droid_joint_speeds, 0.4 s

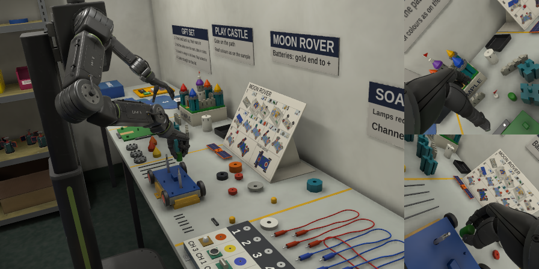R joints -40 53 -13 126 10 -36 31, 277 -257 914, 0 0 -100, 95 32 0, 15, tips 13 25 104, 20 54 105, 5 52 105, -8 35 47, -18 35 43. L joints 78 79 -126 111 13 -24 77, 410 357 962, 0 0 -100, -98 18 0, 81, tips 13 10 103, 18 -89 104, 3 -90 105, -11 -90 102, -24 -88 86. Torso joints 920. Base. Camera -78 -1470 1451, 33 88 -35, 92 -38 -9

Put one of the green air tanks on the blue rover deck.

[-0.03, -0.01, 0.03, -0.24, 0.01, 0.23, 0.01, 0.99, 0.000, 0.000, 0.000, 0.000, 0.000, 0.000, 0.000, 0.000, 0.000, 0.000, 0.000, 0.000, 0.000, 0.000, 0.000, 0.00, 0.00, 0.00, 0.00, 0.00, 0.00, 0.00, 0.00, 0.000, 0.000, 0.000, 0.000, 0.000, 0.000, 0.000, 0.000, 0.000, 0.000, 0.000, 0.000, 0.000, 0.000, 0.000, 0.000, 0.000, 0.000, 0.000]
